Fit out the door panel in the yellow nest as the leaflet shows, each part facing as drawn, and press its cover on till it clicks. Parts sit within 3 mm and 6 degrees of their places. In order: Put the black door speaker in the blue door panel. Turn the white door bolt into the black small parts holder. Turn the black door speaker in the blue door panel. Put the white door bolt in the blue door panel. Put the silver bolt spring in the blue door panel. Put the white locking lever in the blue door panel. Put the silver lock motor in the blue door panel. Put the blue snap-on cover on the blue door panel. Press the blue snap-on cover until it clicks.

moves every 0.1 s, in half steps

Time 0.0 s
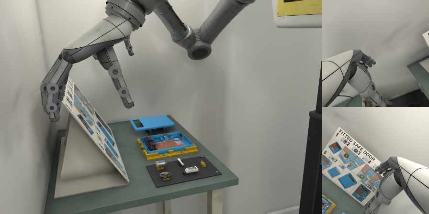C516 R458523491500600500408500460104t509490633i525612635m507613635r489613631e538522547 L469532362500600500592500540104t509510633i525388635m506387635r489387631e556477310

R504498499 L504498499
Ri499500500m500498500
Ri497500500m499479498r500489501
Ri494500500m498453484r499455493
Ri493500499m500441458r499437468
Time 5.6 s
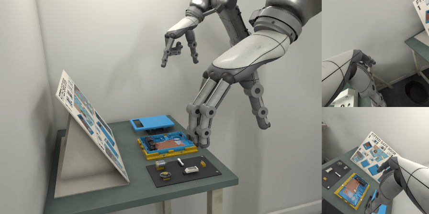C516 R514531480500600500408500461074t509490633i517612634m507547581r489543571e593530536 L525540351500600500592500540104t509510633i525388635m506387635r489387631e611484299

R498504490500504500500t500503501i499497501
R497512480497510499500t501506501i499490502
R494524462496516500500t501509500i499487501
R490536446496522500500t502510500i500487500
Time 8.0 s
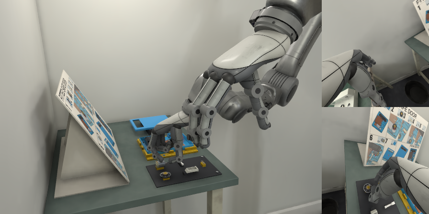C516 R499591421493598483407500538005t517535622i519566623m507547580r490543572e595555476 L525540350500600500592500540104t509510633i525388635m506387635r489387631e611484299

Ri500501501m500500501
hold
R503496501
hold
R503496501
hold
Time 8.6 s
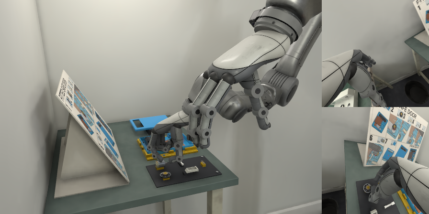C516 R499590421492598482407500538006t517535622i519566624m507547580r489543572e595555476 L525540350500600500592500540104t509510633i525388635m506387635r489387631e611484299

hold
hold
R500510496
R500522489500502500500e487494499
R500526489e482492505
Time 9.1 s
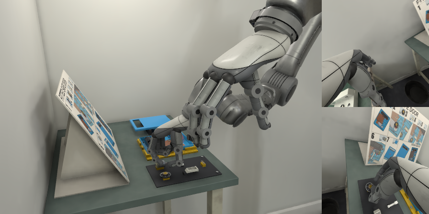C516 R499594419492598483408500539006t517535622i519566624m507547580r489543571e594555476 L525540350500600500592500540104t509510633i525388635m506387635r489387631e611484299

R500522494e484492504
R501518497e492496501
R502512499
R503508501
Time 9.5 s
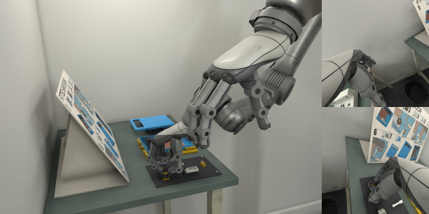C516 R499598418492598483408500539006t517535622i519566624m507547580r489543571e593554477 L525540351500600500592500540104t509510633i525388635m506387635r489387631e611484299

hold
R503500501
Rt500501500i500498500
Rt500504500i500495500
hold
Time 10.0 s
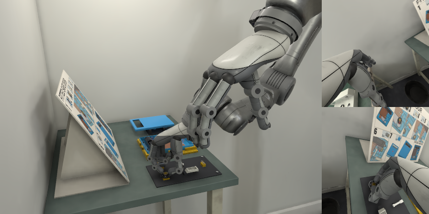C516 R499598418492598483408500539004t517536622i519565624m507547580r489543571e593554477 L525540350500600500592500540104t509510633i525388635m506387635r489387631e611484299

Rt501504500i501495500
Rt500499500i501495500
Rt500502500i500498499m500500499r500500499
Rt500503499i500497498m500500497r500500497
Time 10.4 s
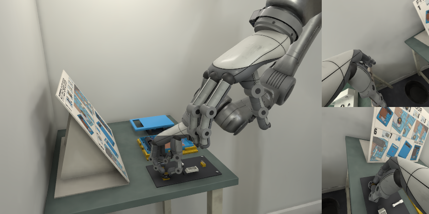C516 R499598418492598483408500539001t517537622i519561624m507547580r489543571e593554477 L525540350500600500592500540104t509510633i525388635m506387635r489387631e611484299

Rt501506499i500497498m500500496
Rr500500497
Rm500500497r500500497
Rm500500497r500500497
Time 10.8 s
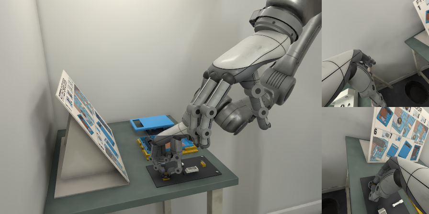C516 R499598418492598483408500538000t518538623i519561624m507547576r489544567e593554477 L525540350500600500592500540104t509510633i525388635m506387635r489387631e611484299

hold
R501494502t501504498m500500498r500501498
R501488502
R501476504500502500500
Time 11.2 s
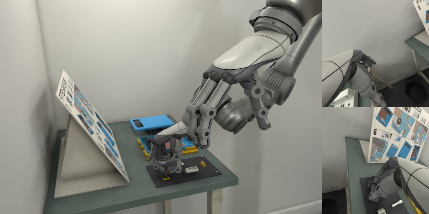C516 R499597419492598483408500538000t518539622i519561624m507547573r489544565e593554477 L525540350500600500592500540104t509510633i525388635m506387635r489387631e611484299

R504468509
R508466527500508500500
R512472549500514500500r500500501
R515482572500520500500
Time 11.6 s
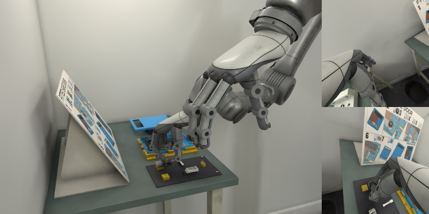C516 R500591424491598483410500544000t518539622i519561624m507547573r489545565e594555479 L525540350500600500592500540104t509510633i525388635m506387635r489387631e611484299

R517492590500526500500e522506534
R520496602500532500500e524506536
R520498604502536499500e526508529
R522500603502538499500e526506524
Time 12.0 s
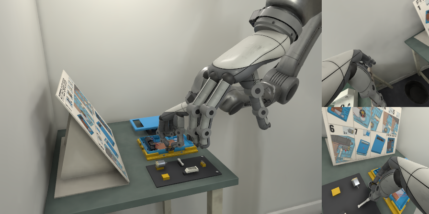C516 R503590445488598485422500563000t518539622i519561624m507547573r489545565e601557487 L525540351500600500592500540104t509510633i525388635m506387635r489387631e611484299

R522500603502538499500
R520504604502536499500r500500499
R520508602502536499500
R519510595502532499500
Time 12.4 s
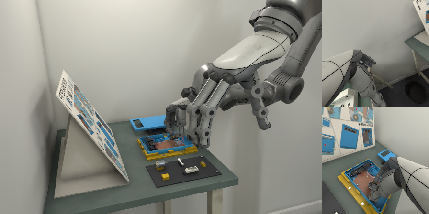C516 R507591468485598489442500582000t518539622i519561624m507547573r489545565e607558492 L525540351500600500592500540104t509510633i525388635m506387635r489387631e611484299

R516510582500524500500e514500525
R514508559503516501500e509498522
R507504536503510501500
R505502518
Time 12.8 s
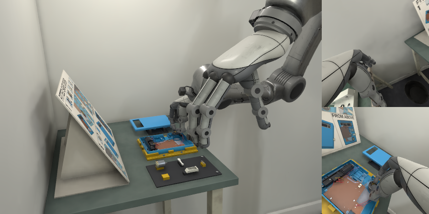C516 R509593481483598491454500589000t518539622i519561624m507547573r489545564e611558497 L525540351500600500592500540104t509510633i525388635m506387635r489387631e611484299

R504498505500502500500
hold
hold
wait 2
R501498497
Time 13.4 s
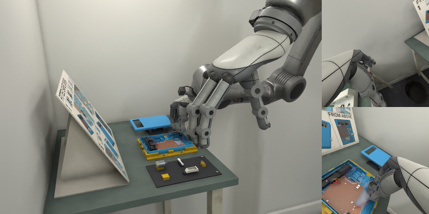C516 R509593482483598491454500589000t518539622i519561624m507547573r489545564e611558497 L525540351500600500592500540104t509510633i525388635m506387635r489387631e611484299

hold
hold
hold
R504506499
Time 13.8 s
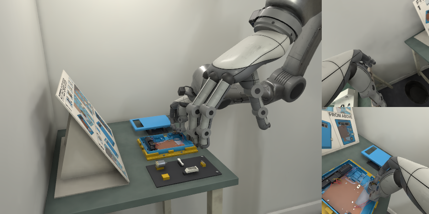C516 R509593482483598491454500589000t518539622i519561624m507547573r489545564e611558497 L525540351500600500592500540104t509510633i525388635m506387635r489387631e611484299

R506514498
R506516500
R504514500
R502512499t500501500m500500501r500500501
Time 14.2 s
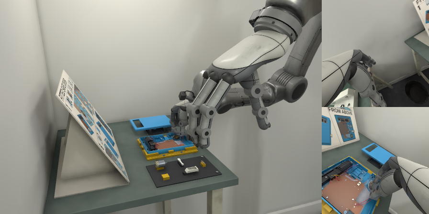C516 R510597482483598491454500589000t518542621i519558623m507547573r489545565e612558496 L525540351500600500592500540104t509510633i525388635m506387635r489387631e611484299

R502508499
Rt500500501i500499501m500500507r500499507
Rt500502501i500497501
Rt500503501
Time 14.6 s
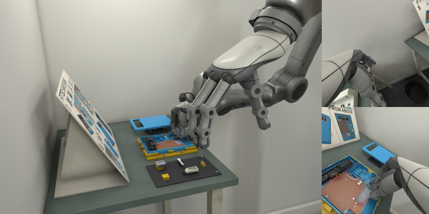C516 R510598482483598491454500589000t518543622i519557624m507547579r489543571e612558496 L525540351500600500592500540104t509510633i525388635m506387635r489387631e611484299

Rt500504501
Rt500501500i500498499
R501498502t500503499i501495498m500500498r500500498
Rt500503498m500500497r500500497
R501500502m500500496r500500497
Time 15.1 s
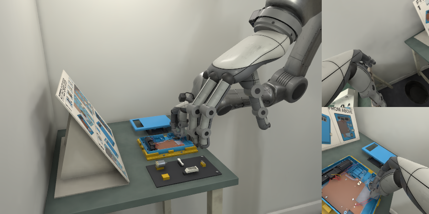C516 R510598482483598491454500589000t518544622i520556624m507547577r489544569e612558496 L525540351500600500592500540104t509510633i525388635m506387635r489387631e611484299

R500500500m500500497r500500497
R501500497m500500497r500501497
R503500497
R506500498
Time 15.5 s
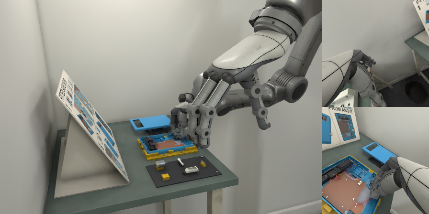C516 R510598482483598491454500589000t518543622i520556624m507547574r489544566e612558496 L525540351500600500592500540104t509510633i525388635m506387635r489387631e611484299

Ri501497498r500500499
R504502500
R503502501t500503499
R501500502t500502499i500498499
Rt500499500i500502500m499500502r500500502
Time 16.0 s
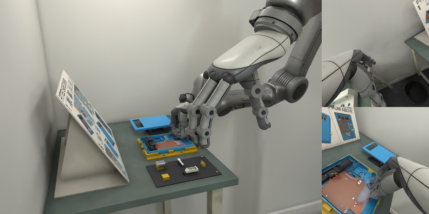C516 R510598482483598491454500589000t518543622i520555623m507547574r489544565e612558496 L525540351500600500592500540104t509510633i525388635m506387635r489387631e611484299

R500500500t499494500i499508500r500499505
Rt499492500i499511501m500500502r500499506
Rt499492500i498511501m500500502
Rt499494501i498508501m500500502
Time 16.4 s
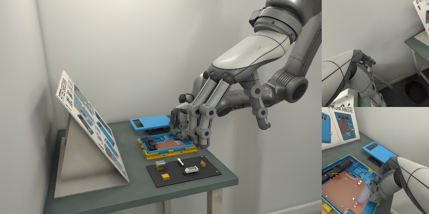C516 R510599482483598491454500589005t517536622i519567624m507547577r489543571e612558496 L525540351500600500592500540104t509510633i525388635m506387635r489387631e611484299

Rt500498500i499502500m500500504
Rm500500502
Rt500501500i500498500m500500502
Rt500501500
Ri500499500
R502496499t500501500
R502492499
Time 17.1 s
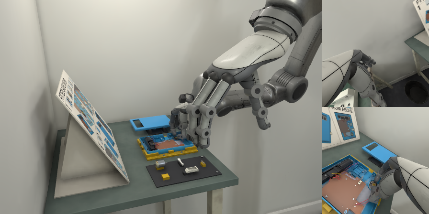C516 R510598482483598491454500589006t517535622i518567624m507547580r489543571e612558496 L525540351500600500592500540104t509510633i525388635m506387635r489387631e611484299

R502486499
R502476499500498500500
R502470499500492500500
R502470495500480500500
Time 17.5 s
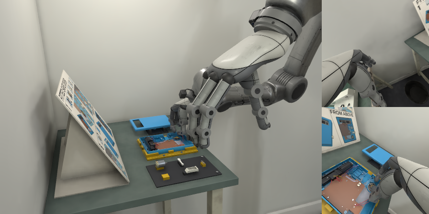C516 R510594482483598491452500588005t517536622i518567624m507547580r489543571e612558497 L525540351500600500592500540104t509510633i525388635m506387635r489387631e611484299

R504476488500466500500t500498500i500502500
R504486483500450500500e509486557
R503494480500440500500e509480567
R503496473498436501500t500499500e504476567
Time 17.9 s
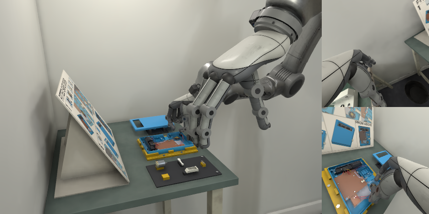C516 R510591478487598487425499566008t517534622i518569624m507547580r489543571e614555508 L525540351500600500592500540104t509510633i525388635m506387635r489387631e611484299

R502496467498436501500e497472565
R504498460498436501500e489470560
R504498454498436501500e478466555
R503498447498436501500
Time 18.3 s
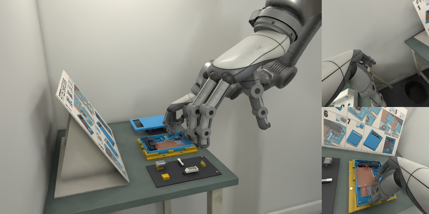C516 R511591469495598483403500525008t517534622i518569624m507547580r489543571e612549521 L525540351500600500592500540104t509510633i525388635m506387635r489387631e611484299

R505496440497434499500
R505496434497434499500
R505496429497436499500
R504496426497436499500
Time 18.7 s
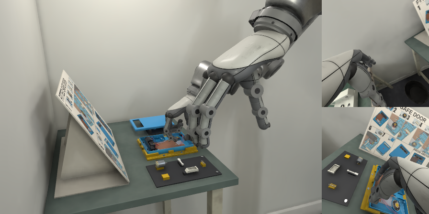C516 R512591455504598483403500477008t517534622i518569624m507547580r489543571e602541528 L525540351500600500592500540104t509510633i525388635m506387635r489387631e611484299

R505496425497436499500
R504496428498436501500
R504496432497436499500
R504496438497434499500
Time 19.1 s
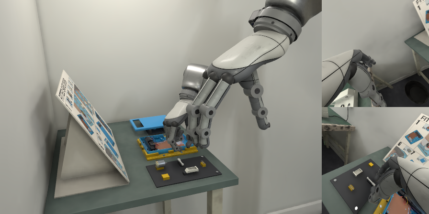C516 R513591440512598487425501434008t517534622i518569624m507547580r489543571e585530529 L525540351500600500592500540104t509510633i525388635m506387635r489387631e611484299

R503494445497436499500
R503494452497436499500
R502496456499436498500
R503496463500436500500
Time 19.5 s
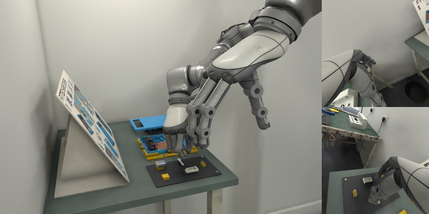C516 R514592430518598494464500407008t517534622i518569624m507547580r489543571e567519522 L525540351500600500592500540104t509510633i525388635m506387635r489387631e611484299

R504494466500436500500
R504494471499440498500
R501494476499450498500
R502496484499464498500
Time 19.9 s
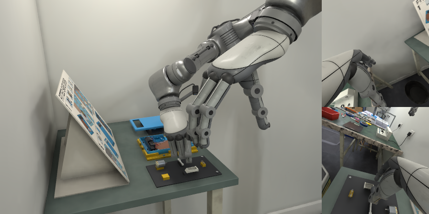C516 R514591424519598501506500400008t517534622i518569624m507547580r489543571e558516509 L525540351500600500592500540104t509510633i525388635m506387635r489387631e611484299

R503496492499478498500
R503496497
hold
hold
